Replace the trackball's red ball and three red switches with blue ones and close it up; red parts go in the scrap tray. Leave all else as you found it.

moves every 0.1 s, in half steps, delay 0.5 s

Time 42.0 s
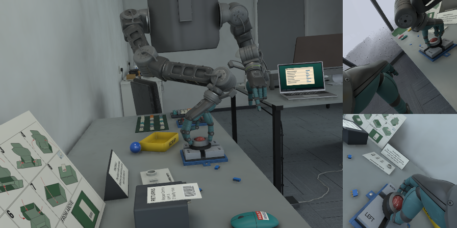C512 R520583518500600500402500479054t515510624i524579625m506578626r490540566e478517581 L579567562500600500496500600071t515512623i515396624m506457574r490460566e610548666

Ri499488498m500488497r500501497
hold
Rt501523496r500501497
hold
hold
R502500499500488500500r500501499e484496494
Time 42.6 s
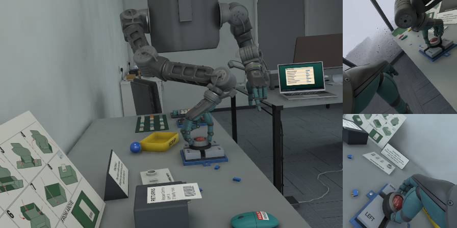C512 R520583518500600500402500479052t515511625i524578625m506577625r490541561e478517581 L579567562500600500496500600071t515512623i515396624m506457574r490460566e610548666

R502502499500464500500
R499502498500436500500
R499500498500412500500
R499500498500398500500
R500500500500392500500e386490492
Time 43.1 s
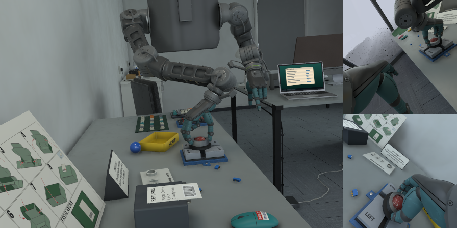C512 R520583518500600500402500479052t515511624i524578625m506577625r490542557e478517581 L579567562500600500496500600071t515512623i515396624m506457574r490460566e610548666

R500500500500392500500
R500500500500392500500e400470498
R500500500502392499500
R500500500502392499500e422460499
R498500501502396499500
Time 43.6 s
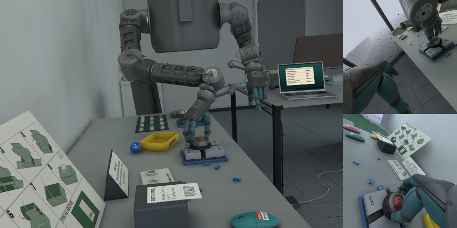C512 R520584517500600500431500427052t515511624i524578625m506577625r490543556e459518580 L579567562500600500496500600071t515512623i515396624m506457574r490460566e610548666

R499502503502406499500e460454491
R499502503502416499500
R498502501502428499500
R498502501502438499500
R498502501500444500500
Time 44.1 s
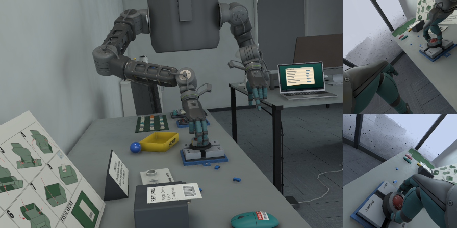C512 R520584517499600500521501402052t515512624i524579625m506577625r490543556e435511579 L579567562499600500496500600071t515512623i515396624m506457574r490460566e610548666

R497502499500444500500
R497502499501442502500
R497500499503440501500
R497500499503438501500e536544510
R497500499500428500500e557548505
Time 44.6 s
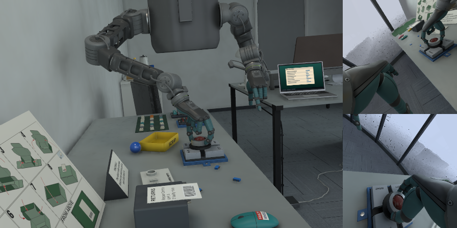C512 R520583518500600500581500441052t515512624i524579625m506578625r490543556e429500576 L579567562500600500496500600071t515512623i515396624m506457574r490460566e610548666

R496502501501412502500
R496500501503418501500
R496494501503452501500
R496492501
hold
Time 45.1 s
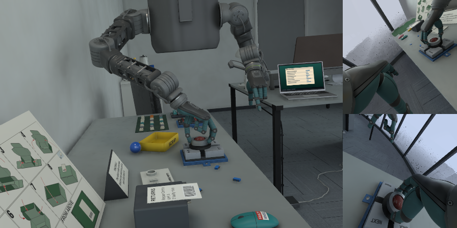C512 R520583517500600500599500489052t515512624i524579625m506578625r490543556e435505576 L579567562500600500496500600071t515512623i515396624m506457574r490460566e610548666

hold
R503498501500500500500
hold
hold
R502484499t503522497m500488497
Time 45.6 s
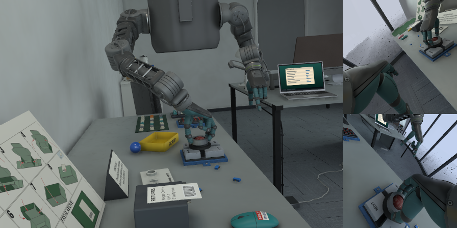C512 R520583518500600500592500540052t514512624i524579625m506578625r490543556e451508574 L579567562500600500496500600071t515512623i515396624m506457574r490460566e610548666

R501466497500502500500
R497450492500512500500
R493446483500526500500
R493460471500546500500
R490482461500562500500
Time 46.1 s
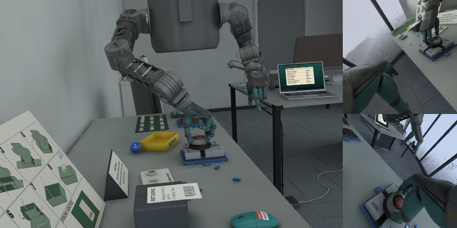C512 R520582518500600500592500540052t514512624i524579625m506578625r490543556e450508574 L579567562500600500496500600071t515512623i515396624m506457574r490460566e610548666

R488496457500570500500
R488500457499572498500e460490505
R488500457499572498500
R487498456500572500500
R487498456500574500500
